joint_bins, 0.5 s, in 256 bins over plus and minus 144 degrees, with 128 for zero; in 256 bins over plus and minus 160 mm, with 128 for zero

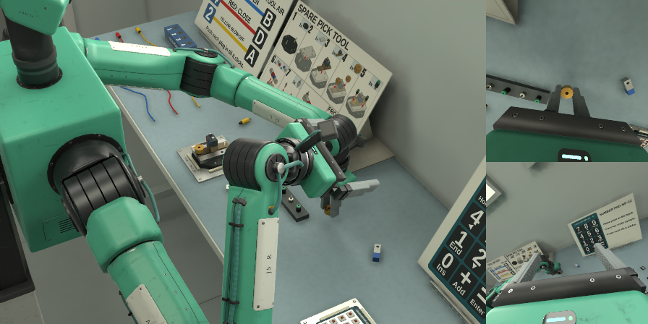R joints 11 65 45 138 80 -87 -135, 435 -426 1359, 90 18 -40, 4 -94 -34, 110. L joints 70 -3 -83 65 -111 89 74, 607 -130 927, -1 0 -100, 12 -99 0, 23. Torso joints 726. Base. Camera -122 -1189 2125, 33 69 -64, 89 -45 -2

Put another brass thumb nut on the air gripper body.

128 128 128 128 128 128 128 255 130 137 131 142 130 133 138 0 128 128 128 128
